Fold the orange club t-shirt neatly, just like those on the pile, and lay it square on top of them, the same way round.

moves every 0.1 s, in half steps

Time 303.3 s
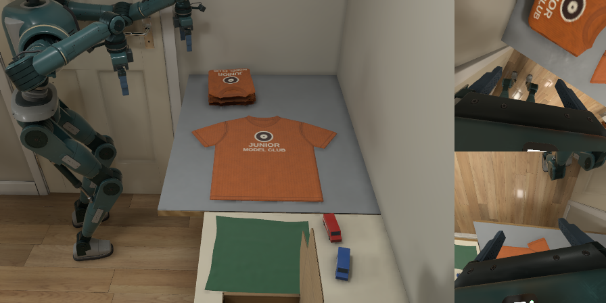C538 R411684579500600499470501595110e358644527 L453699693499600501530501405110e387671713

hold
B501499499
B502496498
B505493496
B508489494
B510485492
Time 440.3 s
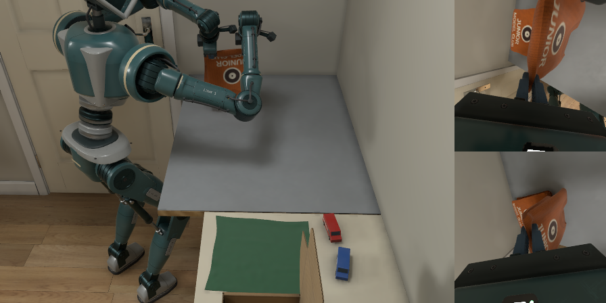C538 R517687640499582557501557418008e513688551 L482686640499582557501557418008e427633659

R500522503497500500500 L500522503497500500500
R500518508497500500500 L501518510497500500500
R501514518496500501500 L500514517497500500500
R500510525494500500500 L500512525496500499500
R501510530 L500510531496500499500
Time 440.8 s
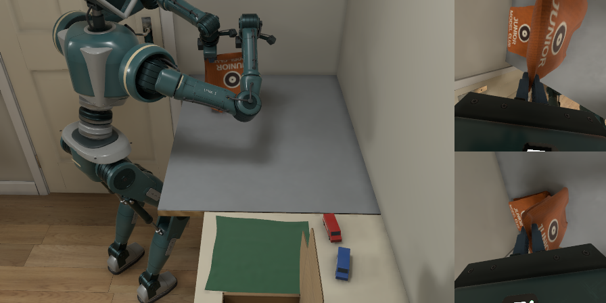C538 R517692644499584554501554416008e512689554 L482691643500584554501554416008e427634662

R501508533 L500508534496498501500
R501510533497500500500 L501510533496498501500
R501510533496500499500 L501510533
R500510531496500499500 L500512528497500500500
R500512525 L500512525496500499500
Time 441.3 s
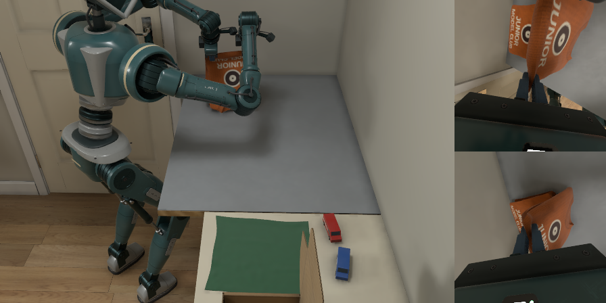C538 R518695652499586551501551414008e512689563 L483693652499586552501552414008e425636669

R501512524497500500500 L498514524
R500514525 L500514525497500500500
R500514525497500500500 L500516525
R500516523497500500500 L498514524497500500500
R498516524 L500516523497500500500
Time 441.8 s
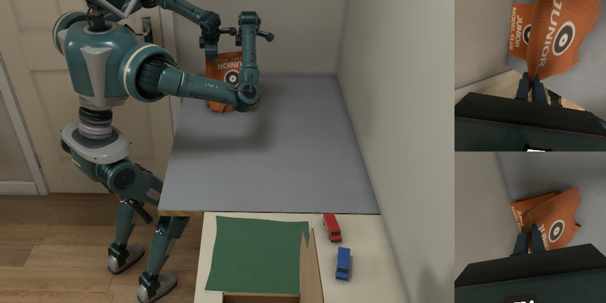C538 R518699659499587549501549413008e512690569 L482697658499587549501549413008e423638674

R498514524499500499500 L500516523497500500500
R500512520499500499500 L500514520497500500500
R500512517497500500500 L498512516497500500500
R499510513 L499510513
R500506508 L499508510
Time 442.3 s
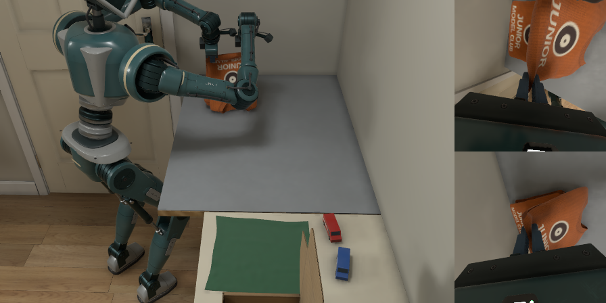C538 R517702664499588547501547412008e511690573 L482701663499588547501547412008e421640678

R501502504
hold
R500500500
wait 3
R500502503499500499500 L500502503
R501504507 L500506508497500500500
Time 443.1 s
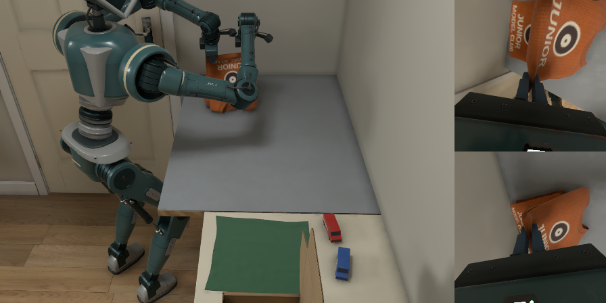C538 R517703664499588547502547412008e510690574 L482701664499588547501547412008e421640679

R500508511 L501508513
R498512516 L500510514
R500514520497500500500 L500514517e494500508
R501514521 L500516520497500500500
R500514523 L500516523
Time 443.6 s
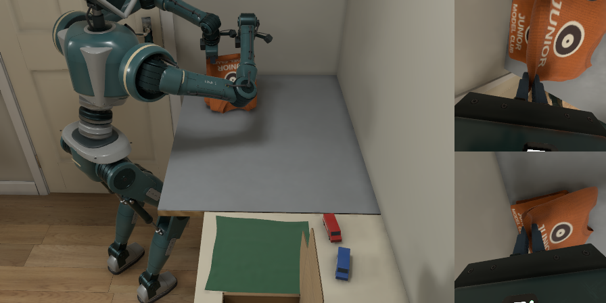C538 R517706669499589545502545411008e509690578 L482705668499589546501546411008e420641681

R500518523 L500516523
R501516521499500499500 L500516523499500499500
R501516521497500500500 L500518523
R500516523 L500518523497500500500
R500516523 L501518521
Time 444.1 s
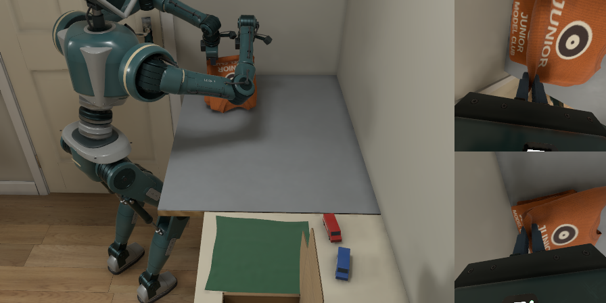C538 R517710674499590544502544410008e508691583 L482709674500590544501544410008e418644685

R501516521 L500516520
R500516523499500499500 L498518521
R500516523 L498518521499500499500
R501516521 L501518521
R500518520 L500518520497500500500
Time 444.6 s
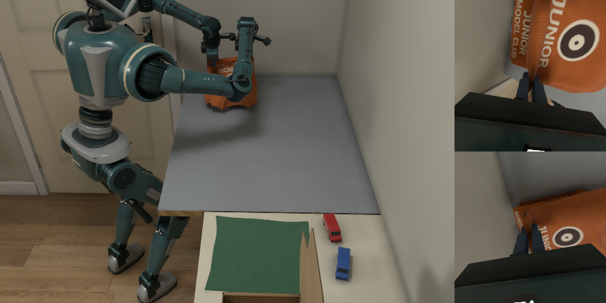C538 R517715680500590543502543410008e506691587 L482714680500590543501543410008e417647688

R501518521 L500518520
R500516523499500501500 L498518521
R498516521 L500518523
R500518520499502499500 L500518523
R500518520 L500518520
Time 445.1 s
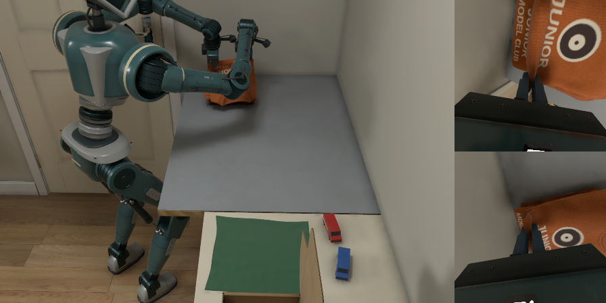C538 R517720686500591543501543409008e503691592 L482719685500590543501543410008e416650690

R501516518 L500516517
R501514516 L500514514
R500510511 L500510511
R500506508 L500508508
hold
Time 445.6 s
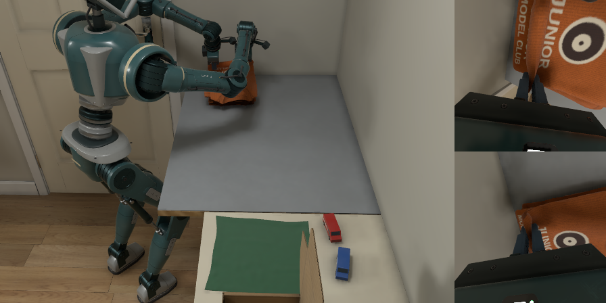C538 R517723689500591542501542409008e501691595 L482722689500590543501543410008e415652691

L499500501497500500500
hold
L500500500
hold
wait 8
R500502503 L500502503
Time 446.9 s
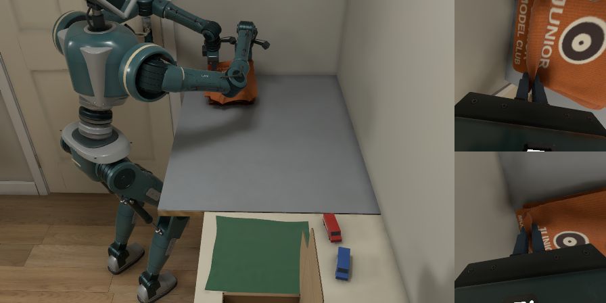C538 R517723689500591542501542409008e501691595 L482722689500591542501542409008e415652691

R500504506499498501500 L500504506
R501506510 L499508510
R501508513 L500510511e501498499
R500510517 L500512514503500500500
R500512517 L500510517
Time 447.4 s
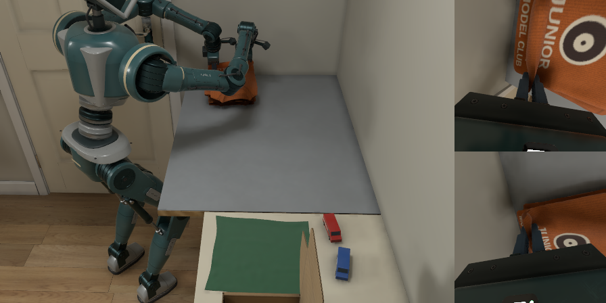C538 R517725692499591542502542409008e500690598 L482724691500591542501542409008e415652691

R501512518 L498514518500498500500
R501514518 L500514520
R500512520 L501514518
R501512518 L500512520
R500512520 L498512518
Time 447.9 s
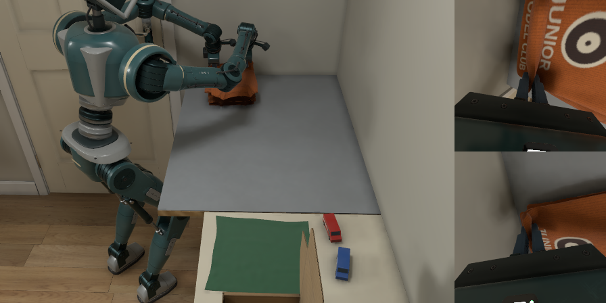C538 R517729697499591542502542409008e497689603 L482728696499591542502542409008e414655692

R500512520 L500512520
R501510518 L500512517
R501508516 L500510514
R500506511 L500508511
R501504507 L499506510
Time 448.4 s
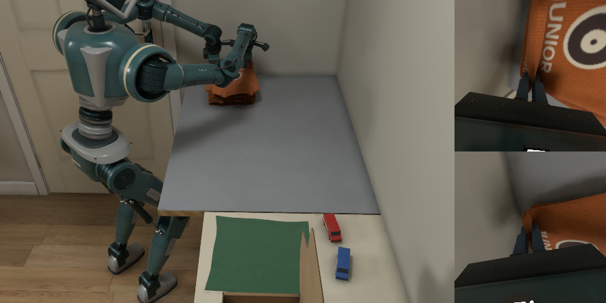C538 R517731701499591542502542409008e494687608 L482730700499591542502542409008e413657693

R501502504
hold
hold
hold
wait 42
R501498504503500500506 L500500503501500501506
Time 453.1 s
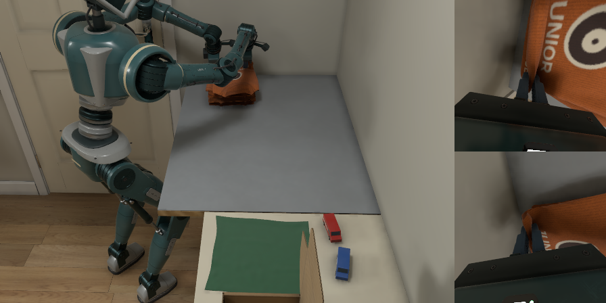C538 R517732701499591542502542409010e494687608 L482730701499591542502542409009e413657694

R501496507503500500514 L500498506503500500514
R500494508503500500500 L500494508
R497492508503500500509 L500494508503500500509
R499494507503500500500 L500494508506500500500
R500494508506500500508 L501494507506502500509
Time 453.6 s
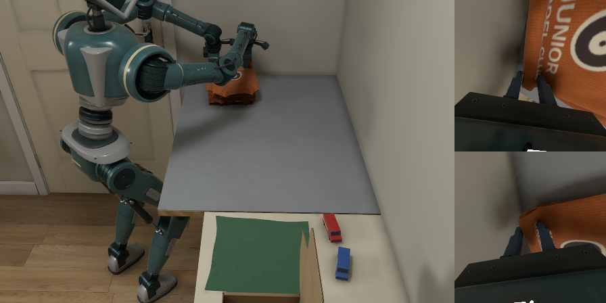C538 R517730704499590544502544410035e493687609 L482729703499589546502546411035e413656694

R500494508 L500494508
R500496508503500500507 L500494508503500500507
R500496508503500500500 L500496508
R500496508503500500503 L501498507503500500503
R500498506503500500500 L501498507503500500500
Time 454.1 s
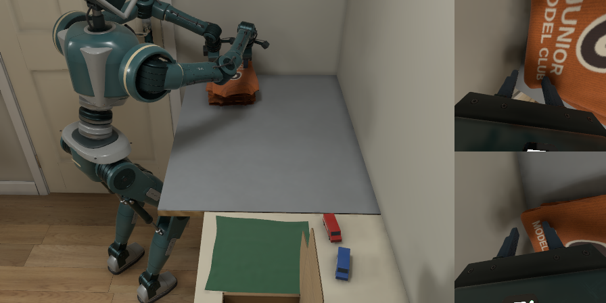C538 R517729706499588547502547412049e493686610 L482728705500588548501548412049e413655694

R499498504503500500500 L500498506503500500500
hold
hold
hold
R501492499 L501492499
R500482497 L501482496
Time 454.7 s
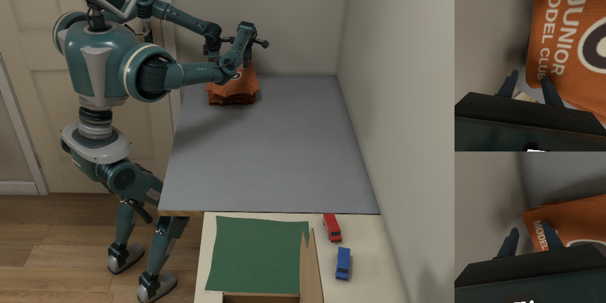C538 R517728706499588548502548412049e493686609 L482726706499587549501549413049e413655694

R499470493 L500470492
R500464489 L500462489
R502460482 L499458484
R502458476 L499456476e497468494
R504458468499500499500 L496456467e499468493
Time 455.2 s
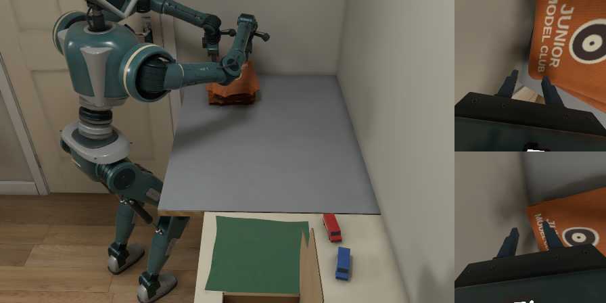C538 R518717702499588548501548412049e497685606 L482716701500587549501549413049e412649693

R506460463497500500500 L496460462497500500500e499472493
R509464455494500500500 L493464456494500500500
R510468451494500500500 L489466452493500501500
R512470446494500500500 L488468448494500500500
R513476445493500501500 L489474446494500500500
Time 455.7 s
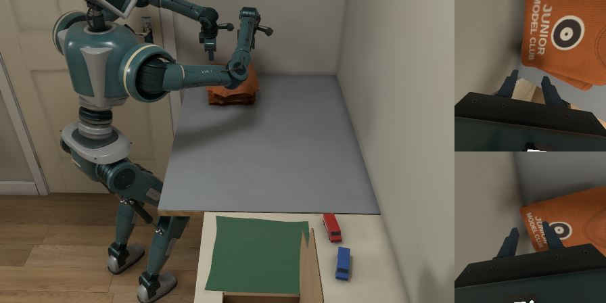C538 R520708689500590545502545410049e503684598 L480707688500590544501544410049e412643692

R513482448493500501500 L490480448494500500500
R512488449494500500500 L489486446493498501500
R512490449494500500500 L489488449494498500500
R512490446494500500500 L489490446494500500500e506486489
R513492445494500500500 L489490446494500500500
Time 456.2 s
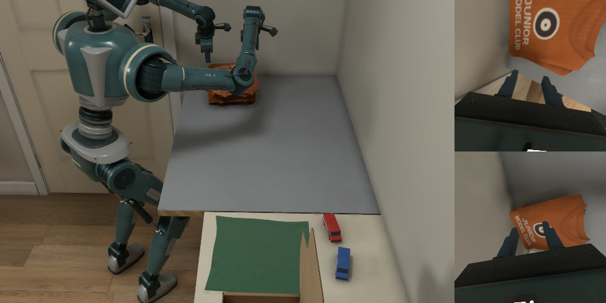C538 R523704675500592540501540408049e508684588 L477703674500592540502540408049e413640690

R513494445494500500500 L488492445494500500500
R514494446494500500500 L488494445494500500500
R513494445493500501500 L488494445496500501500
R512496449494500500500 L488496450496500501500
R512498458 L490498456
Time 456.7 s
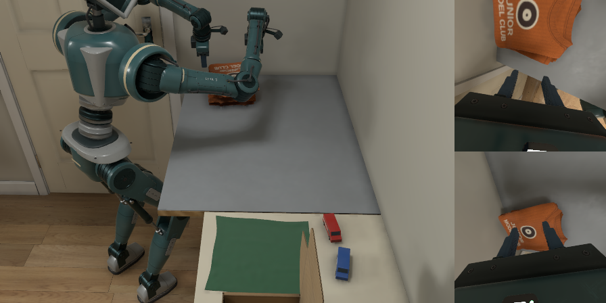C538 R527703661500593536501536407049e511685578 L474701660500593536502536407049e415639686

R509500469497500500500 L493498467497500500500
R506500477 L494498477497500500500
R501500487 L497500489497500500500
hold
R500502500497500500500
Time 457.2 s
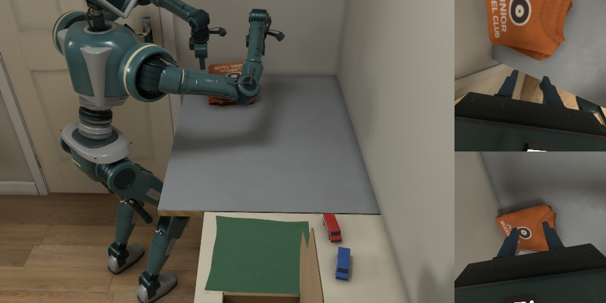C538 R528703657500594535501535406049e512686574 L473701656500594534502534406049e416639685

hold
hold
R500502506500498500504 L506504506497500500504
R497506511497498500511 L511508511496498499511
R494510520493498499500 L517512517493496499500
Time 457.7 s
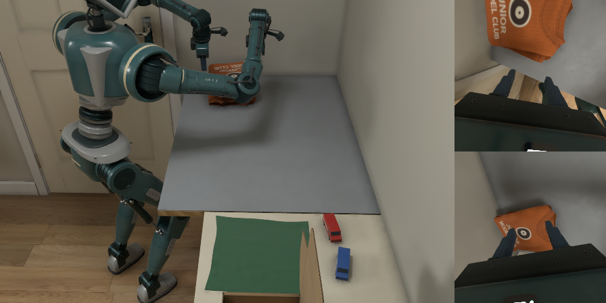C538 R527704659500595532502532405060e512685576 L474702658500595532503532405060e416640686

R493514527490496499508 L523516520492496500509
R491520531487496499500 L528522526489496500500e503520506
R491526534487496499507 L530528527487496499507e501522507
R491528531487496499500 L530530527487496499500e501526507
R493530530489496500505 L527532524487496499505e500528508
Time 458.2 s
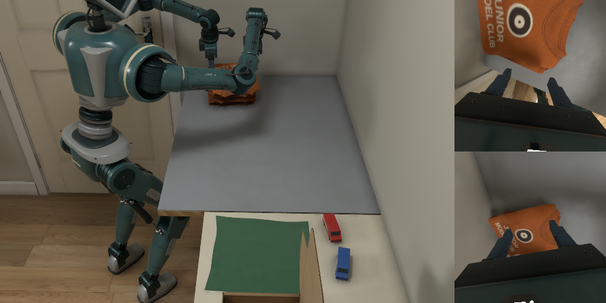C538 R525710667499598521506521403079e509683586 L482709664499598522506522403079e416645687

R493532527489496500500 L525534523487498499500
R494532525490498499500 L521536521489498500500
R496534521490498499500 L517538520489498500500
R496538518490498499500 L515538516490498499500
R496538516492500500500 L511538514490500499500
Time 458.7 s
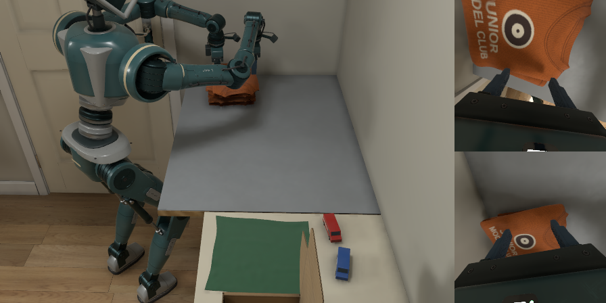C538 R523719672499599512509512401080e505682596 L487719669499599511508511401080e417654689

R497540514492500500503 L508540511492500500503
R499538510492500500500 L507538510493500499500
R499534507494500500500 L504534507496500499500
R499526504496500499500 L503526506496500499500
R500520503 L503520503
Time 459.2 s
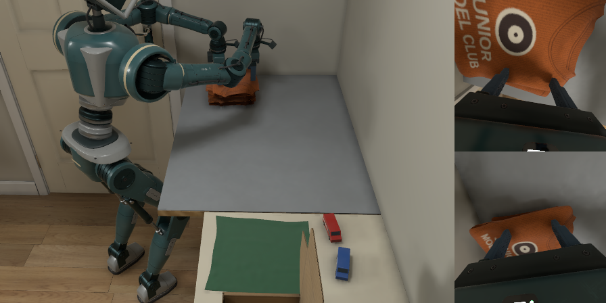C538 R523728674499600506509506401083e501684601 L488728672500600506508506401083e417660690

L501510501
R500504500
hold
hold
R500502500 L500504500
R500506500 L500508500
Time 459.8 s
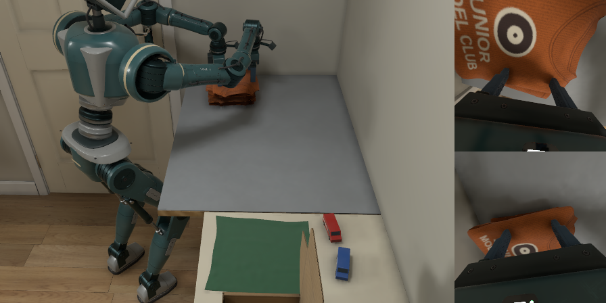C538 R523729674499600506509506401083e501684601 L488729672500600506508506401083e417661690

R500510500 L500510500
R500510500 L500508500500500500497
R500508500 L500508500
R500506500 L500506500
R500504500500500500497 L500504500
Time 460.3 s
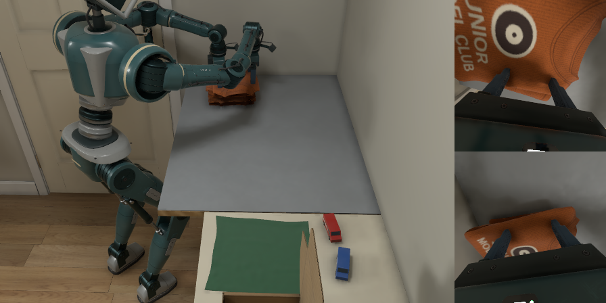C538 R523732674499600506509506401083e501685601 L488731672500600506508506401080e417663690

hold
L499500501
R497500500500502500500 L497500503500502500503
R496500501500504500500 L496500504
R496500501 L496500504500504500500e497494506
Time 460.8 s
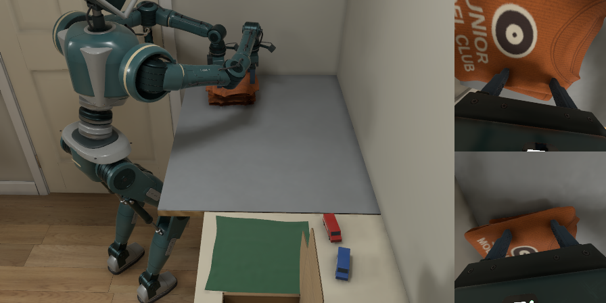C538 R522732675500600506507506400080e500685601 L487731672500600506507506400083e417663690

R496500501499502501503 L496500504500504500497e497494506
R494500500499504501500e499496504 L496500504500504500500e496496504
R494502500500504500500e503502497 L494502506499504501500e496498504
R497500500500504500497 L494500506
R497500500 L496500504500502500500
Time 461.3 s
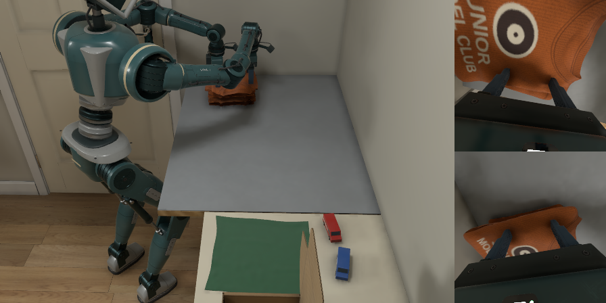C538 R521732675499600505504505400080e500685601 L486731673500600505504505400080e416662691

R496498501500502500500 L497500503500502500500
L497500503500502500503
L499500501
hold
R500500500500500500503 L501500499500500500497
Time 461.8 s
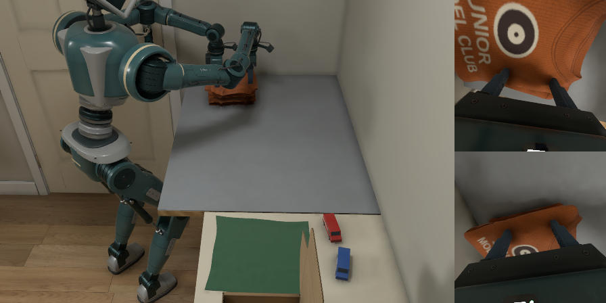C538 R521732675499600505503505400080e500685601 L486731674500600505503505400083e415662692

hold
hold
R500500500500500500497
hold
R500500500500500500490
L500500500500500500503
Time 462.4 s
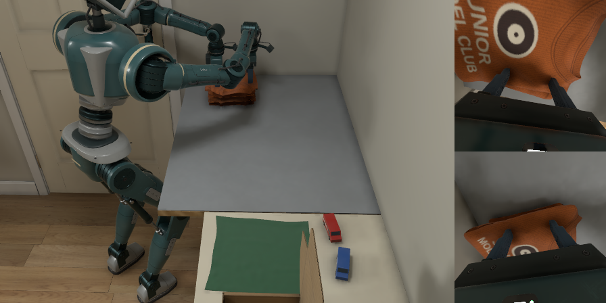C538 R521732675499600505503505400073e500685601 L486731674500600505503505400080e415662692

R500500500500500500510
hold
L500500500500500500497
hold
hold
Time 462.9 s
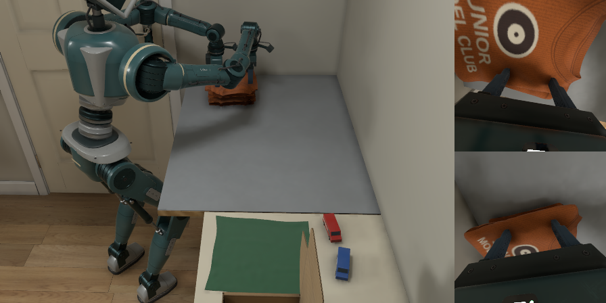C538 R521732675500600505503505400083e500685601 L486731674500600505503505400080e415662692

hold
R500492500500500500497 L499492501
R500480500 L499480501
R500468500 L500468500
R500460497500500500503 L501462499501500501503
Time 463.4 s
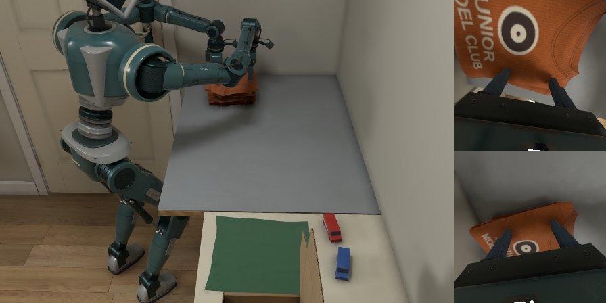C538 R521727675499600505503505400080e501684601 L486726674500600505503505400080e415660692

R500456492501502501500 L501458496
R500454486503502500511 L499458490503500500509
R500454475504504499500 L497460480504500499500
R500456463506504500520 L496462470506500500509
R500460449507504501500 L496466462507500499500
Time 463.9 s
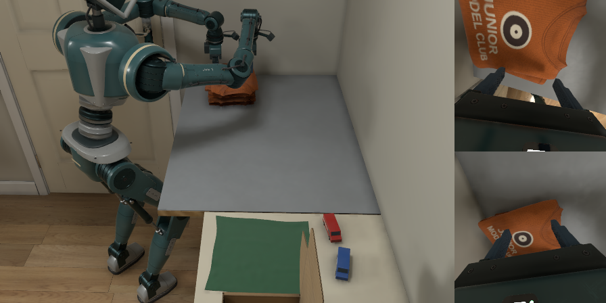C538 R521715668500600509501509400086e505682595 L485716669500600509503509400099e415654691

R500462443508506500526e532502438 L496470456508500500508
R500466438508506500500e536488425 L495472452508500500500e514470475
R500470435507504501510e534480421 L495472449508500500503
R502474436507502501500e526486427 L496474450508500500500
R502476442507502501500e520486429 L496476453508500500500
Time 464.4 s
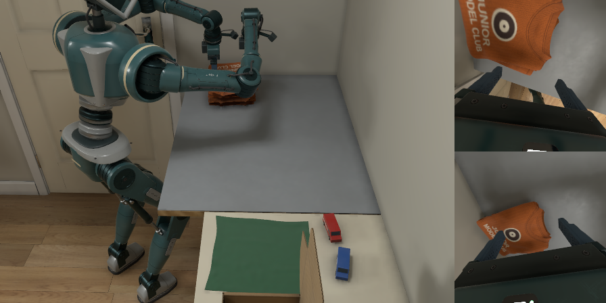C538 R521706652501598517497517402110e513680576 L484708656500599517503517401110e419647685

R502480445506502503500e517480429 L495478455507500499500
R503482443504500501500 L496478456506500500500
R503482443506500500500 L496478453506500500500
R506484443506500500500 L497480452506500500500
R507484442506500500500 L497482452506500500500
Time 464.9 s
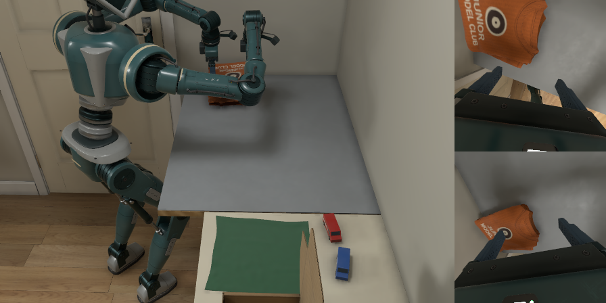C538 R523701638501597523496523403110e516677559 L483703644501597522503522403110e423642677

R506486441504500501500 L496482450506500500500
R507488439504500501500 L495482449506500500500
R509490441504500501500 L496484450
R509494446504500501500 L496486453503500500500
R506496455503500500500 L496490462503500500500
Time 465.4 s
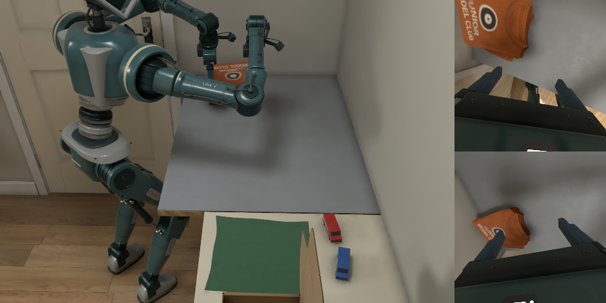C538 R525698622501596527496527404110e514676542 L482698631501596526503526404110e427640668

R504498465503500500500 L496494470503500500500
R503500475 L499496479503500500500
R503500486 L500498489
hold
L500500500
